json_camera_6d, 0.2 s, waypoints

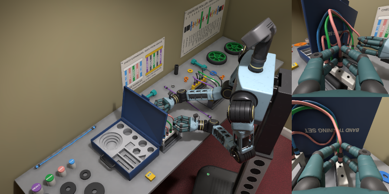R 60 79 1805, -81 40 -43, -58 -57 58, 1, tips 19 -8 132, 19 9 131, -19 12 131, -19 -12 131. L 174 155 1719, -99 -8 9, 12 -67 73, 2, tips 19 8 132, 19 -10 132, -19 -12 131, -19 12 130. Base. Camera 1447, 0 -73 -68
{"right": {"position": [0.060, 0.079, 1.805], "rotation": [0.012, -0.718, -0.696, -0.584, -0.570, 0.578], "gripper": 0.001, "thumb": [0.019, -0.008, 0.132], "index": [0.019, 0.009, 0.131], "middle": [-0.019, 0.012, 0.131], "ring": [-0.019, -0.012, 0.131]}, "left": {"position": [0.174, 0.155, 1.719], "rotation": [-0.003, -0.735, -0.678, 0.124, -0.673, 0.729], "gripper": 0.002, "thumb": [0.019, 0.008, 0.132], "index": [0.019, -0.010, 0.132], "middle": [-0.019, -0.012, 0.131], "ring": [-0.019, 0.012, 0.130]}, "base": [0.000, 0.000, 0.000]}

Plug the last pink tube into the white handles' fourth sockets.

{"right": {"position": [0.058, 0.079, 1.805], "rotation": [0.012, -0.718, -0.696, -0.584, -0.570, 0.578], "gripper": 0.000, "thumb": [0.019, 0.020, 0.113], "index": [0.019, -0.029, 0.102], "middle": [-0.019, -0.026, 0.104], "ring": [-0.019, 0.025, 0.105]}, "left": {"position": [0.172, 0.157, 1.718], "rotation": [-0.003, -0.735, -0.678, 0.124, -0.673, 0.729], "gripper": 0.000, "thumb": [0.019, -0.020, 0.113], "index": [0.019, 0.030, 0.102], "middle": [-0.019, 0.025, 0.105], "ring": [-0.019, -0.024, 0.105]}, "base": [0.000, 0.000, 0.000]}
